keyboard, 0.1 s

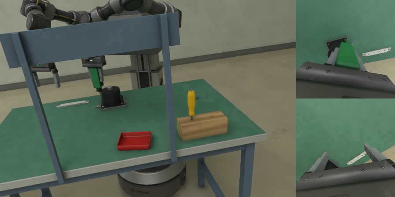R -522 374 1115, 0 100 0, -95 0 32, 110. L -302 399 1201, 0 100 0, -95 0 32, 42. Base. Camera 575, -4 41 91, 99 10 0

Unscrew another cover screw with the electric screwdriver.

L> f2 x12
